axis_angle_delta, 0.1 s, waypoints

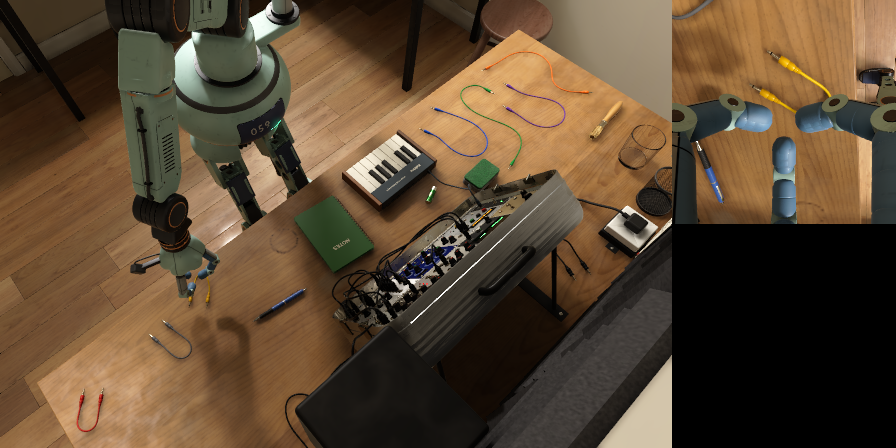R 324 -383 65, 10 -9 -99, -73 67 -14, 20, tips 0 -18 133, 15 9 133, -15 9 133. Base. Camera 891 -425 1099, -39 31 -87, 66 75 -3

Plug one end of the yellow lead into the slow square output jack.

position: 0.0 0.0 0.0; rotation: -0.97 -0.22 0.01 0.2; thumb: 0.0 0.1 -0.1; index: 0.1 0.0 0.0; middle: -0.1 0.0 0.0
base: 0.0 0.0 0.0
